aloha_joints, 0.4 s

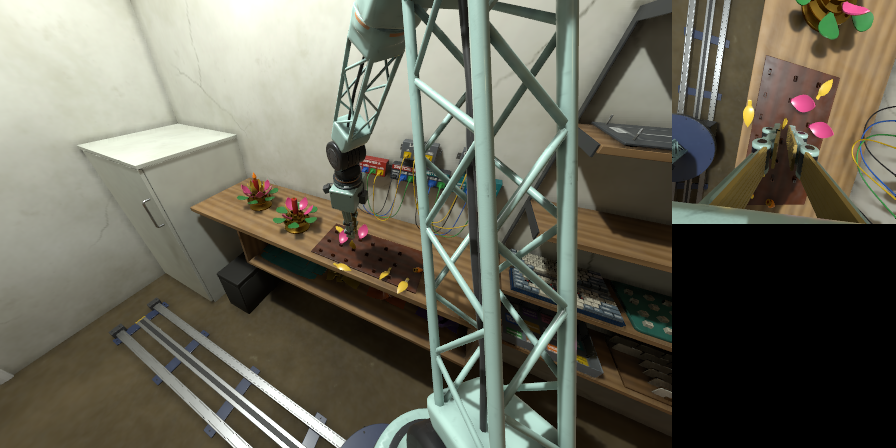R joints 5 25 122 -19 26 -34, 683 -107 139, 14 -16 -98, 71 -67 21, 13. Torso joints 18. Base. Head -20 37. Camera 62 181 682, 75 -27 -60, -34 -94 0
[0.089, 0.430, 2.130, -0.338, 0.447, -0.602, 0.08, 0.018, 0.000, 0.000, 0.000, -0.344, 0.641]

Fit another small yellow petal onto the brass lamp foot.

[0.097, 0.463, 2.136, -0.341, 0.413, -0.517, 0.08, 0.018, 0.000, 0.000, 0.000, -0.344, 0.641]
